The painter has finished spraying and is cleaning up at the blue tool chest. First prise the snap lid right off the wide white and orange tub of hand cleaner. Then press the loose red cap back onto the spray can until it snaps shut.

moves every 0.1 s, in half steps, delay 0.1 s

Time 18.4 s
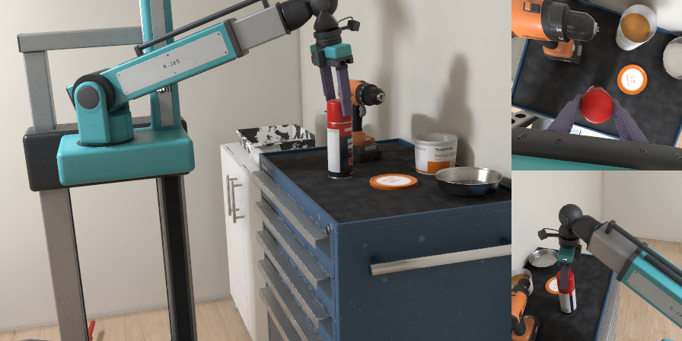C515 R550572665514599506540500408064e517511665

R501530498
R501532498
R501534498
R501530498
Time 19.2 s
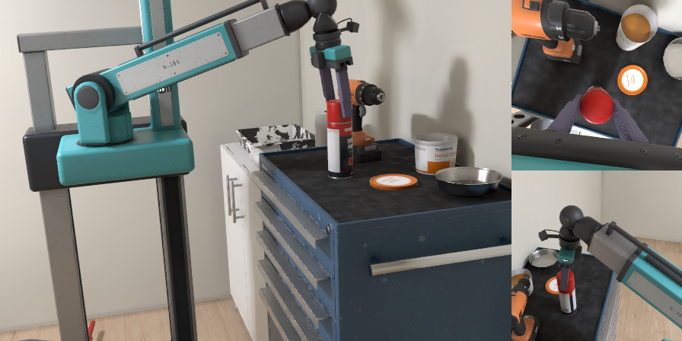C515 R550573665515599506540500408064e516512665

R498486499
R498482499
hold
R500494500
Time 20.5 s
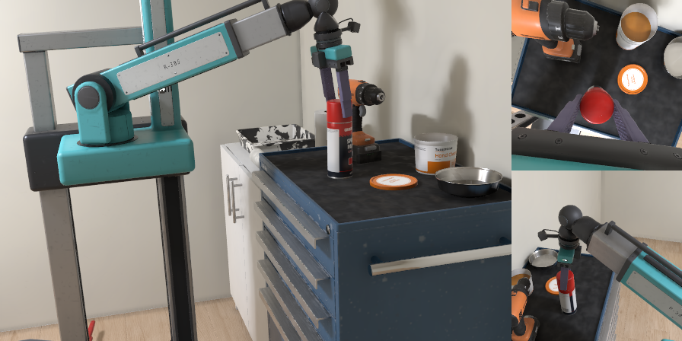C515 R550573665514599506540500408064e517512665

hold
hold
hold
R501488498
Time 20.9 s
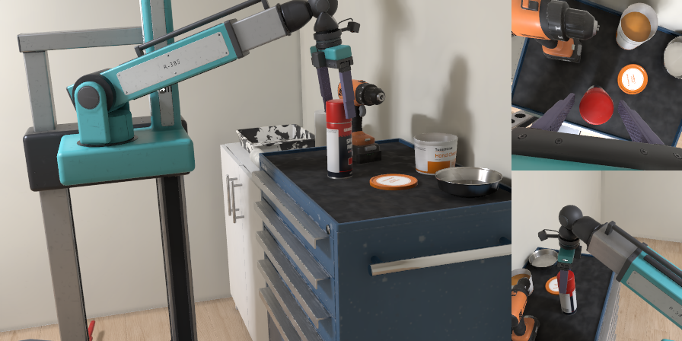C515 R550573665514599506540500408095e517512665

R501472498
R500446500
R500424500
R500412500
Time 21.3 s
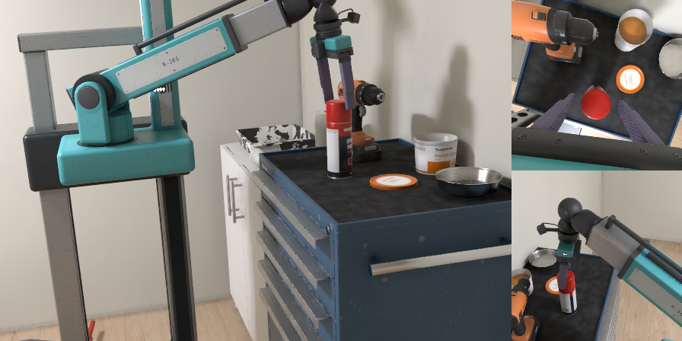C515 R550563665514599506540500408095e517503665

R500414500
R500436500
R500460500
R500482500
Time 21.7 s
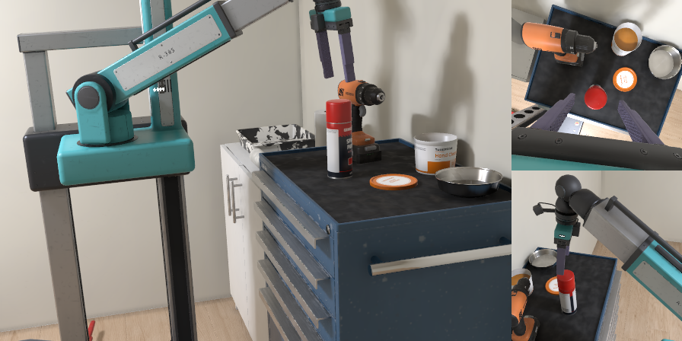C515 R550550665514599506540500408095e518493664

hold
hold
hold
hold
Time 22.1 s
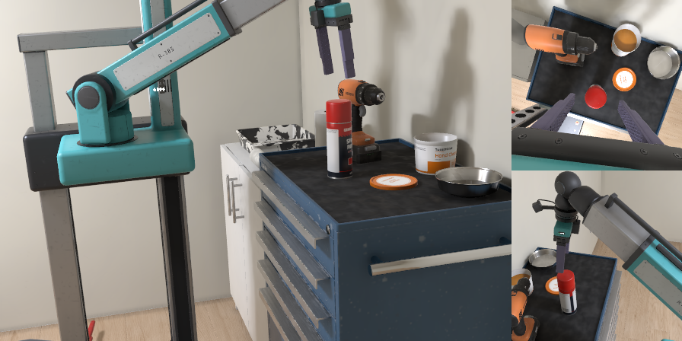C515 R550549665514599506540500408095e518490664

hold
hold
hold
hold
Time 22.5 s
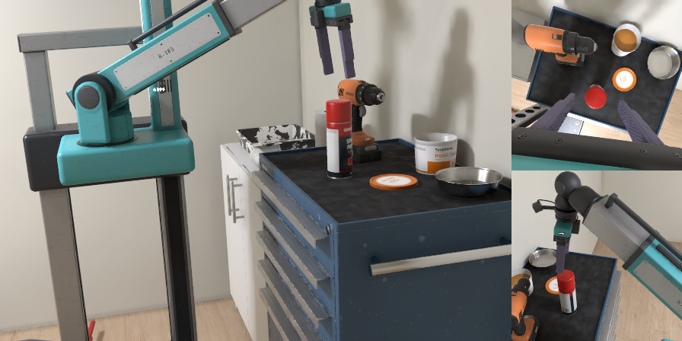C515 R550549665514599506540500408095e518491664

hold
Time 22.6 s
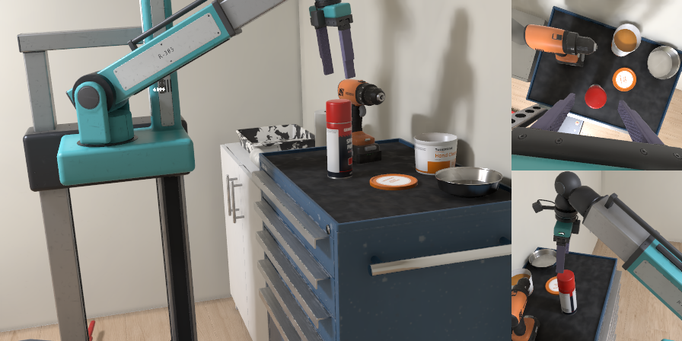C515 R550549665514599506540500408095e518491664

hold
hold
hold
hold
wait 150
done
